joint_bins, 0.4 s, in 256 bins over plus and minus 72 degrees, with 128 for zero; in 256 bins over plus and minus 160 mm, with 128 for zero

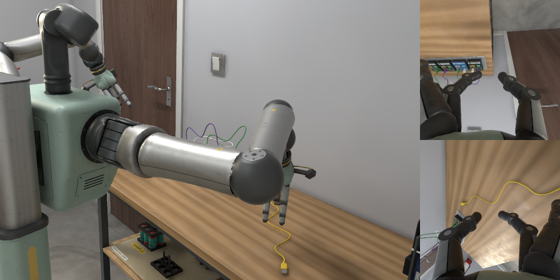R joints 65 95 -53 123 -70 4 -80, 479 -425 917, 46 18 -87, -81 -32 -50, 30, tips 0 -25 145, 23 102 129, 0 23 146, -23 103 129. L joints 146 69 -121 113 -79 16 25, 528 359 1040, 41 -15 -90, 34 94 0, 29, tips 0 24 145, 23 -102 129, 0 -23 146, -23 -99 132. Torso joints 602. Base. Camera -530 -946 1427, 75 59 -30, 62 -78 4

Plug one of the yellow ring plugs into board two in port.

126 110 129 121 129 115 72 62 128 128 128 128 128 128 128 128 128 128 128 128 128 128 128 128 128 128 128 60 128 128 128 128 128 128 128 128 128 128 128 128 128 128 128 128
